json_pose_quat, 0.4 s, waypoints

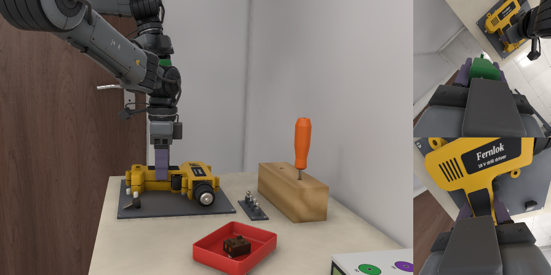R 187 5 42, 0 0 -100, -13 -99 0, 50. L 197 172 240, 20 -26 -95, -76 -65 1, 46. Base. Camera 126 -878 297, 18 96 -19, 98 -18 2
{"right": {"position": [0.187, 0.005, 0.042], "rotation": [0.002, -0.998, 0.066, -0.002], "gripper": 0.050}, "left": {"position": [0.197, 0.172, 0.240], "rotation": [0.075, 0.895, -0.414, 0.148], "gripper": 0.046}, "base": [0.000, 0.000, 0.000]}

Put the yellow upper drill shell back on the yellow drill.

{"right": {"position": [0.187, 0.006, 0.040], "rotation": [-0.003, -0.998, 0.066, -0.001], "gripper": 0.072}, "left": {"position": [0.197, 0.172, 0.241], "rotation": [0.075, 0.895, -0.415, 0.149], "gripper": 0.037}}
